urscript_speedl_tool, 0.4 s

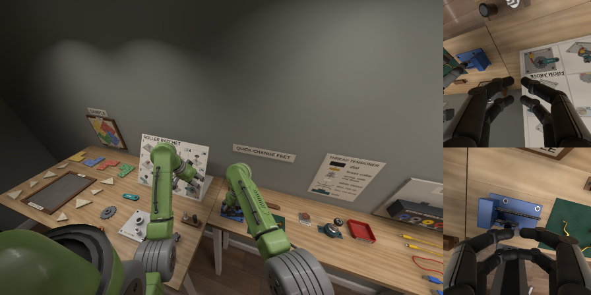R 64 644 377, 0 100 0, 100 0 -6, 7, tips 18 -12 130, 18 12 131, -18 6 129, -18 -6 129. L -118 547 476, 33 90 29, -80 10 59, 10, tips 18 13 147, 18 -13 147, -18 -13 146, -18 13 147. Base. Camera 704, 0 59 81, 100 0 0

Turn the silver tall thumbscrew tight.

speedl(in_tool([0.000, 0.000, 0.000, 0.00, 0.00, 0.00]), a=5) # right
rq_move(237) # right
set_thumb([-0.002, -0.014, 0.007]) # right
set_index([0.000, 0.025, 0.012]) # right
set_middle([0.000, 0.020, 0.010]) # right
set_ring([0.000, -0.020, 0.010]) # right
speedl(in_tool([0.000, 0.000, 0.000, 0.00, 0.00, 0.00]), a=5) # left
rq_move(234) # left
set_thumb([0.000, 0.000, 0.000]) # left
set_index([0.000, 0.000, 0.000]) # left
set_middle([0.000, 0.000, 0.000]) # left
set_ring([0.000, 0.000, 0.000]) # left
set_base([0.000, 0.000, 0.000])
